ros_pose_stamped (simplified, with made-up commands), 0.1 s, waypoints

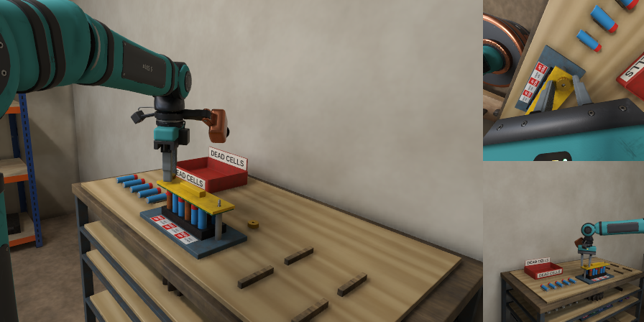R 602 7 117, 0 0 -100, 99 13 0, 35. Base. Camera -169 -297 377, 95 16 -26, 18 -98 5
pose: {position: {x: 0.6022, y: 0.0067, z: 0.1165}, orientation: {x: -0.658, y: -0.753, z: -0.002, w: 0.001}}
gripper: {position: 0.0353}
base: {forward: 0.0000, left: 0.0000, turn_left: 0.000}

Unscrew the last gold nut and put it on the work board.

pose: {position: {x: 0.6023, y: 0.0070, z: 0.1162}, orientation: {x: -0.870, y: -0.493, z: -0.002, w: 0.001}}
base: {forward: -0.0001, left: -0.0003, turn_left: 0.000}
